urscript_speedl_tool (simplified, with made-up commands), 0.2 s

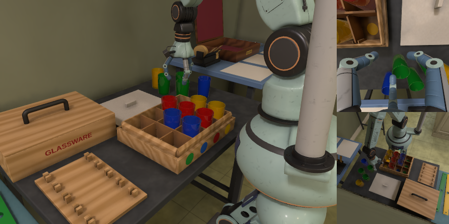R 57 357 988, -1 100 0, -31 0 95, 72, tips 0 -44 146, 38 22 147, -38 22 146. Base. Camera 482, 1 46 89, 100 -3 0

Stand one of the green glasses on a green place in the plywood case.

speedl(in_tool([-0.107, 0.160, 0.010, 0.03, -0.02, -0.23]), a=5)
rq_move(126)
set_thumb([0.000, 0.000, 0.000])
set_index([0.000, 0.000, 0.000])
set_middle([0.000, 0.000, 0.000])
set_base([0.000, 0.000, 0.00])
